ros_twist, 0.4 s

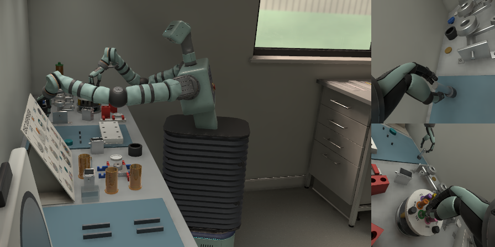R 615 -79 134, 0 0 -100, 77 64 0, 0, tips 12 33 105, 19 41 103, 4 41 103. L 744 311 91, 0 0 -100, -91 42 0, 29, tips 12 -19 104, 20 -60 105, 6 -60 105. Base. Camera -25 2100 713, 6 -95 -32, -99 -8 6

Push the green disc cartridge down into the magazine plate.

right_twist: {linear: {x: 0.002, y: 0.000, z: 0.011}, angular: {x: 0.00, y: 0.00, z: 0.00}}
right_gripper: {position: 0.000}
right_thumb: {thumb_x: 0.002, thumb_y: 0.010, thumb_z: -0.012}
right_index: {index_x: -0.002, index_y: 0.029, index_z: 0.013}
right_middle: {middle_x: -0.011, middle_y: 0.003, middle_z: -0.007}
left_twist: {linear: {x: 0.000, y: 0.000, z: 0.000}, angular: {x: 0.00, y: 0.00, z: 0.00}}
left_gripper: {position: 0.029}
left_thumb: {thumb_x: 0.000, thumb_y: 0.000, thumb_z: 0.000}
left_index: {index_x: 0.000, index_y: 0.000, index_z: 0.000}
left_middle: {middle_x: 0.000, middle_y: 0.000, middle_z: 0.000}
cmd_vel: {linear: {x: 0.000, y: 0.000}, angular: {z: 0.000}}
